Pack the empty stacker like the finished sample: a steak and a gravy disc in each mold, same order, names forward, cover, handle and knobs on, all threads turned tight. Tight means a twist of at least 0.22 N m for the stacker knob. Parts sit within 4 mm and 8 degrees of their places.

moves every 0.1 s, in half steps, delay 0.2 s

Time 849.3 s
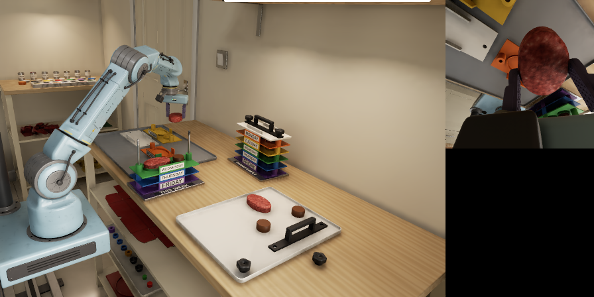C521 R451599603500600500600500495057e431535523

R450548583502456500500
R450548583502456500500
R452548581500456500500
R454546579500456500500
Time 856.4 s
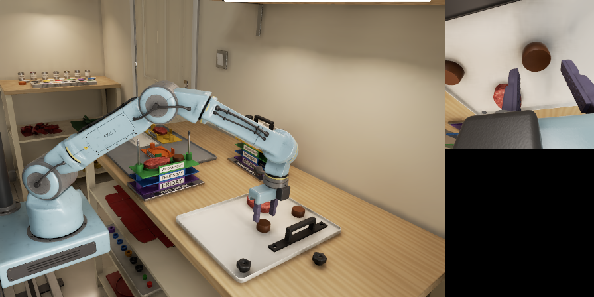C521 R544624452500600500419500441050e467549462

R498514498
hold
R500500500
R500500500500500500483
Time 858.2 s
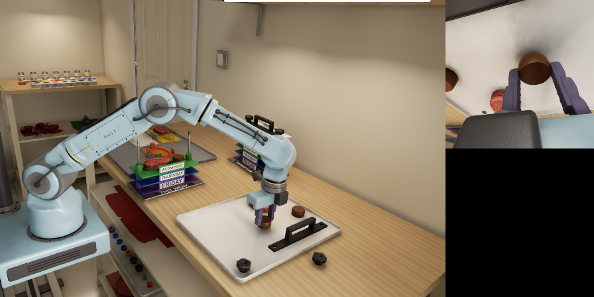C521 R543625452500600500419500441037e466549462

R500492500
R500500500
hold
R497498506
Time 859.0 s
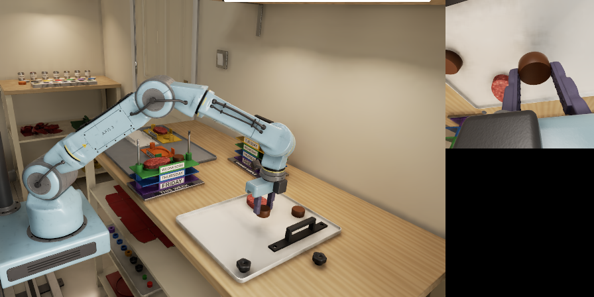C521 R540618456500600500419500441037e464546463

R453470593e456456543
R453470595e458462544
R453470593e458466542
R453470591498500500500e460468538
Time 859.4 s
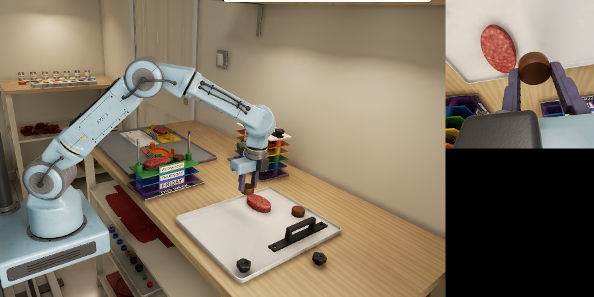C521 R530612476500600500419500441037e455535472

R451470595
R453470595
R453470593
R453470593
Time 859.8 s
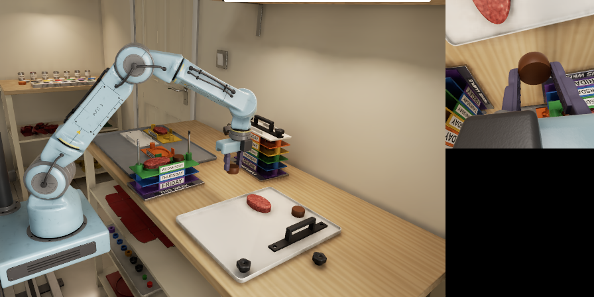C521 R520605497500600499419500441037e446528481

R455472593
R453476597
R451480597
R451486595
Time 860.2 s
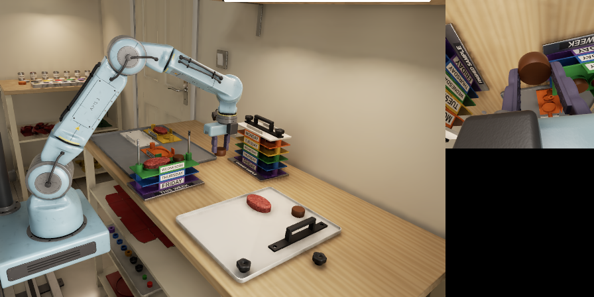C521 R509599517500600500419500441037e438524489

R451492597
R451496597
R453500595
R450500600
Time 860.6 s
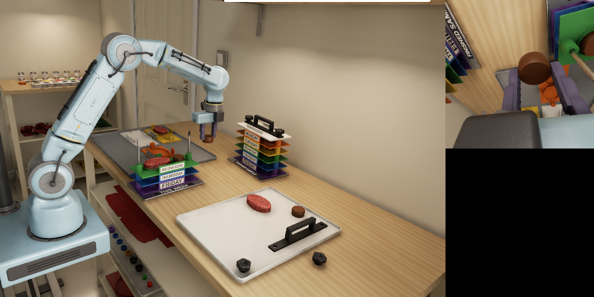C521 R498597538500600500419500441037e432523497

R452500599
R451500595e496514541
R451502597
R452502599
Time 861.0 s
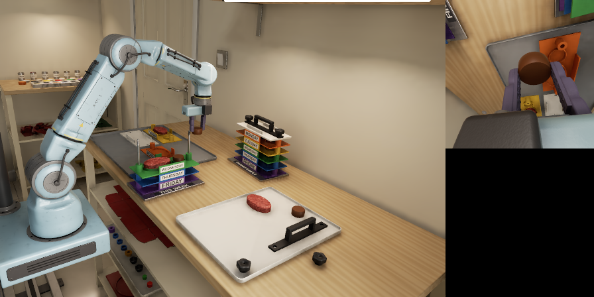C521 R488597559500600500419500441037e429525506

R452506599
R451510595
R451518593
R453528593
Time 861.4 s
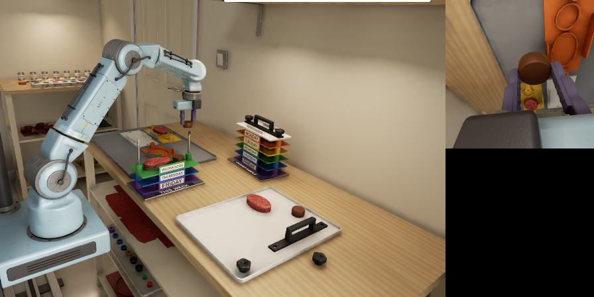C521 R477597580500600500419500441037e428529517

R457538591
R457544591500500500500
R456548587
R456548585
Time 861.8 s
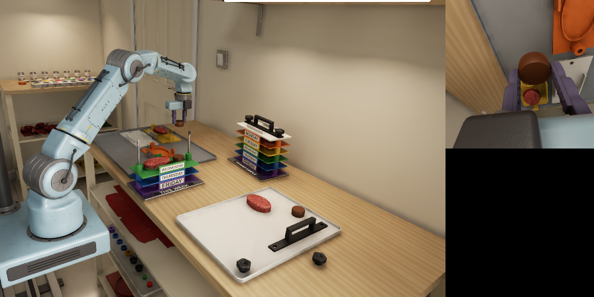C521 R466604601500600500419500441037e426538530

R454550587
R458548585
R463542574500500500504
R473532555
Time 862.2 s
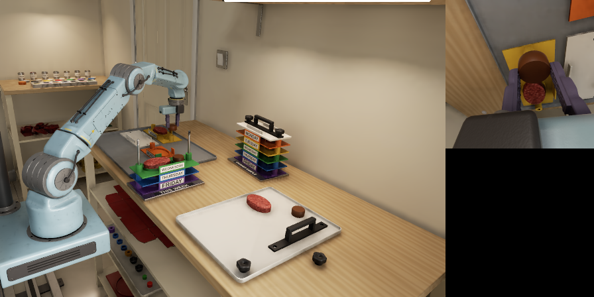C521 R457614619500600500419500441036e423551545

R485518530
hold
R500498500
hold
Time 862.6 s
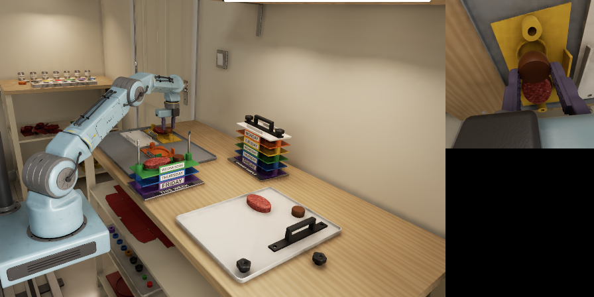C521 R452620629500600499419500441036e421564554

hold
hold
R498520500
R498538498
R498538498
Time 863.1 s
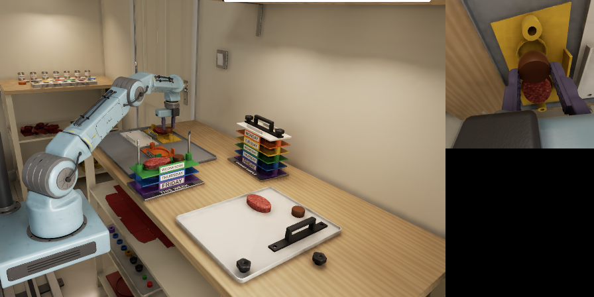C521 R452620629500600500419500441036e421564554

R500526500502500500510e510504497
R500514500500500500509
R502504500500500500500
hold
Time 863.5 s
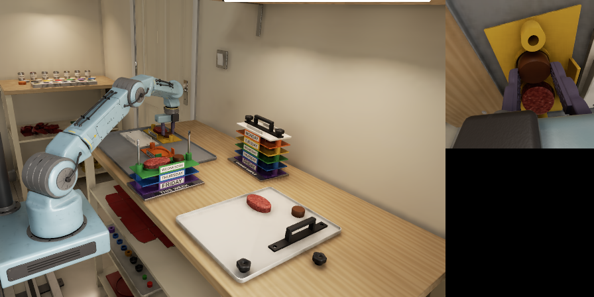C521 R451627629500600500419500441040e422565554

hold
hold
hold
R502468500
R498440502
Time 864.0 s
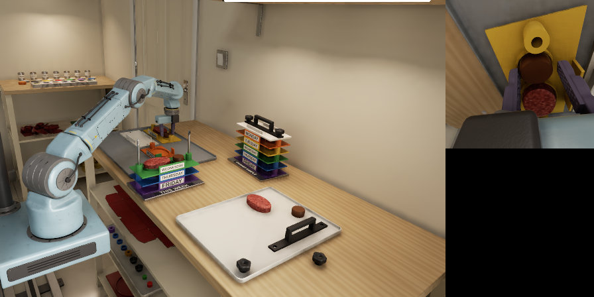C521 R451628629500600500419500441046e422565554

R474448505
R446480505498500500465
R424498506
R418504504
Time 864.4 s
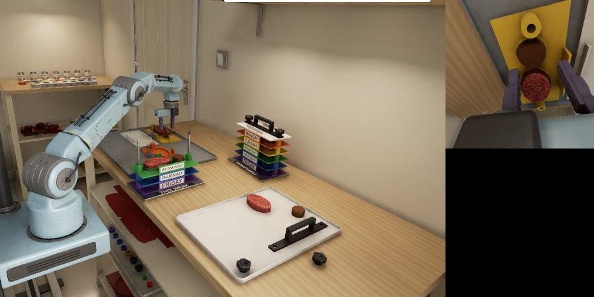C521 R450619630500600500419500441045e420563554

R428508503
R450510503
R476508500
hold
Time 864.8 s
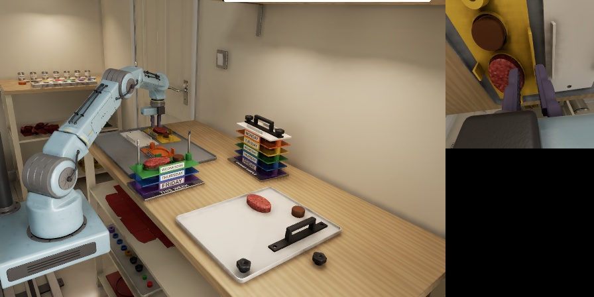C521 R433620630500600500419500441012e412557553

R500500500
hold
R500504500
R498520498
